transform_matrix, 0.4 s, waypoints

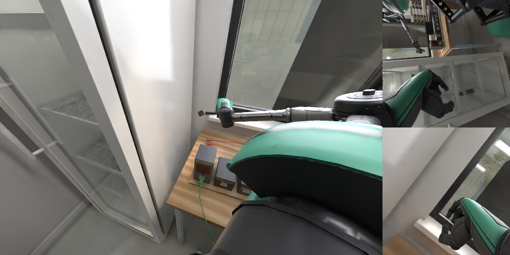R 405 -631 1066, 37 -53 -76, 43 -63 65, 8, tips 17 30 106, 18 64 108, 6 43 74, -10 40 66, -21 39 60. L 418 307 997, 71 -26 -65, 35 94 0, 17, tips 14 -25 124, 15 -70 126, 7 -43 74, -10 -40 66, -22 -39 60. Base. Head -46 34. Camera 81 -63 1409, 55 -59 -59, -72 -70 3
right matrix: 0.819 0.434 0.375 0.405 0.573 -0.629 -0.525 -0.631 0.008 0.645 -0.764 1.066; gripper: 0.008; thumb: 0.017 0.030 0.106; index: 0.018 0.064 0.108; middle: 0.006 0.043 0.074; ring: -0.010 0.040 0.066; little: -0.021 0.039 0.060
left matrix: -0.613 0.349 0.709 0.418 0.230 0.937 -0.263 0.307 -0.756 0.002 -0.654 0.997; gripper: 0.017; thumb: 0.014 -0.025 0.124; index: 0.015 -0.070 0.126; middle: 0.007 -0.043 0.074; ring: -0.010 -0.040 0.066; little: -0.022 -0.039 0.060
base: 0.000 0.000 0.000
head: -0.798 0.602

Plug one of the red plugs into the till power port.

right matrix: 0.918 0.341 0.203 0.356 0.396 -0.826 -0.402 -0.689 0.030 0.449 -0.893 0.996; gripper: 0.006; thumb: 0.017 0.031 0.106; index: 0.018 0.059 0.107; ring: -0.010 0.041 0.066
left matrix: -0.613 0.349 0.709 0.418 0.230 0.937 -0.263 0.306 -0.756 0.002 -0.654 0.998; little: -0.021 -0.039 0.059
